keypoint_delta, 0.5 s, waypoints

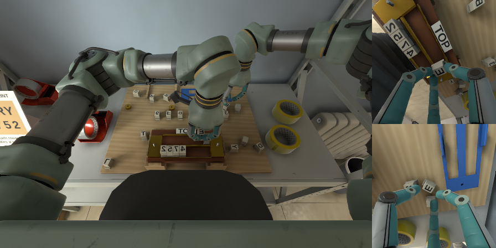R 192 459 469, 0 100 0, 67 0 74, 28, tips 0 -39 147, 12 7 147, -12 7 147. L 48 394 241, -1 100 0, 0 0 100, 18, tips 0 32 146, 8 -5 147, -8 -5 147. Base. Head 0 54. Camera 1423, 0 81 58, 100 0 0

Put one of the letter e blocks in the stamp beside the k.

R500530501503500503496500496t500500500i500500500m499501499 L498525505505501479505499508t500492498i495505497m504505497 B500500500
